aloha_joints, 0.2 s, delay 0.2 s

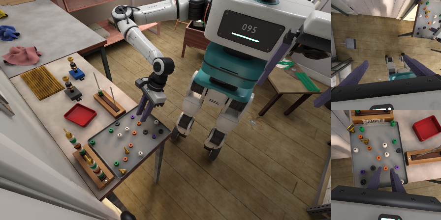R joints 75 52 -91 119 -126 87 99, 463 -252 64, 33 -18 -93, -49 -87 0, 31. L joints 131 37 -95 99 126 -104 65, 380 159 393, 0 0 -100, 0 -100 0, 128. Torso joints 392. Base. Camera 802 9 667, -56 -25 -79, -49 87 8
[2.292, 0.653, -1.652, 1.734, 2.203, -1.822, 1.141, 1.00, 1.310, 0.910, -1.590, 2.081, -2.205, 1.510, 1.734, 0.24, 0.392, 0.000, 0.000, 0.000]

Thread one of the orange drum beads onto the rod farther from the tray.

[2.292, 0.653, -1.652, 1.734, 2.203, -1.822, 1.141, 1.00, 1.251, 0.896, -1.614, 2.000, -2.266, 1.432, 1.709, 0.24, 0.392, 0.000, 0.000, 0.000]
